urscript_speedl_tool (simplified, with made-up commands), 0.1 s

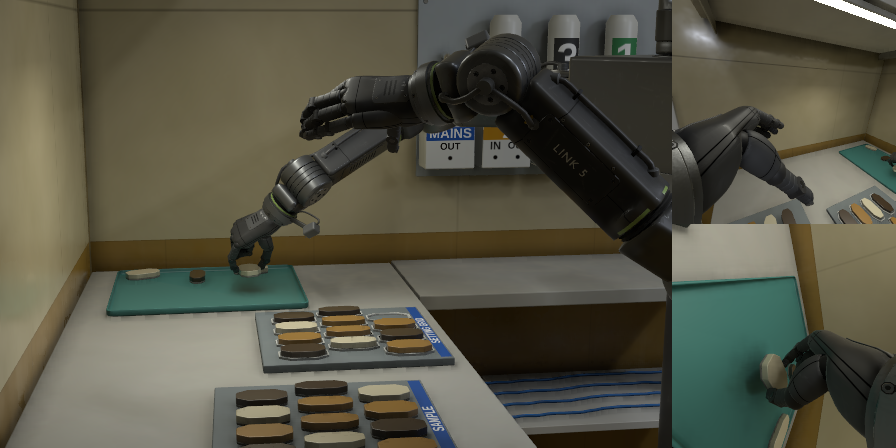R -159 407 1731, -10 86 50, -95 6 -29, 20, tips 13 17 104, 13 62 105, 5 36 57, -8 33 52, -17 33 47. L 18 104 1098, -30 62 73, 94 33 11, 81, tips 13 10 103, 18 -89 104, 3 -89 105, -11 -90 102, -24 -88 86. Base. Camera 1256, 0 19 98, 100 0 0

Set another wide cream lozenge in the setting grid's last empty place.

right: speedl(in_tool([0.169, -0.060, -0.106, -0.32, 0.00, -1.11]), a=5)
right: rq_move(239)
right: set_thumb([0.000, 0.000, 0.000])
right: set_index([0.000, 0.000, 0.000])
right: set_middle([0.000, 0.001, -0.025])
right: set_ring([0.001, -0.001, -0.015])
right: set_little([-0.006, 0.000, -0.016])
left: speedl(in_tool([0.000, 0.000, 0.000, 0.00, 0.00, 0.00]), a=5)
left: rq_move(0)
left: set_thumb([0.000, 0.000, 0.000])
left: set_index([0.000, 0.000, 0.000])
left: set_middle([0.000, 0.000, 0.000])
left: set_ring([0.000, 0.000, 0.000])
left: set_little([0.000, 0.000, 0.000])
set_base([0.000, 0.000, 0.00])
